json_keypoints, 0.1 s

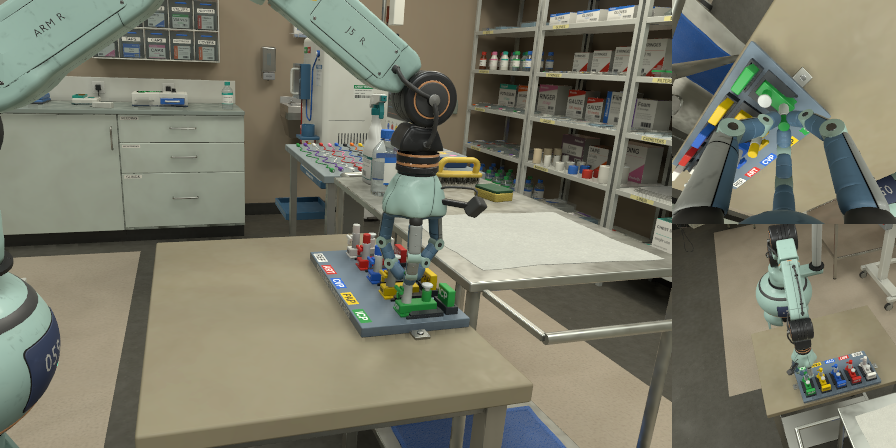R 577 -50 81, 0 0 -100, -98 -21 0, 9, tips 0 -13 146, 11 6 147, -11 6 147. Base. Camera 262 -757 374, 26 92 -28, 96 -26 4
{"arm": {"points": [577.0, -49.7, 200.6, 591.0, -46.6, 80.6, 562.4, -52.8, 80.7], "thumb": [0.0, -12.7, 146.1], "index": [11.1, 5.6, 146.7], "middle": [-11.2, 6.3, 146.6]}, "base": [0.0, 0.0, 0.000]}

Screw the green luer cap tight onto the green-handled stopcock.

{"arm": {"points": [577.2, -49.7, 199.6, 593.1, -46.1, 79.6, 560.6, -53.3, 79.7], "thumb": [0.0, -15.3, 146.1], "index": [13.6, 6.6, 146.7], "middle": [-13.7, 7.9, 146.6]}, "base": [0.1, 0.0, 0.000]}
